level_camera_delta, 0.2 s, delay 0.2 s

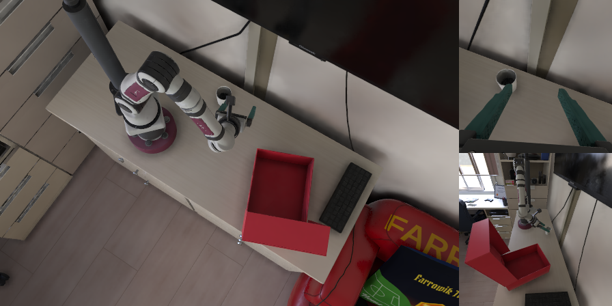R 31 1095 491, 23 67 71, 96 -5 -26, 80. Camera 2006, 0 96 29, 100 0 0

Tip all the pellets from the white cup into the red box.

R462545512508468504500
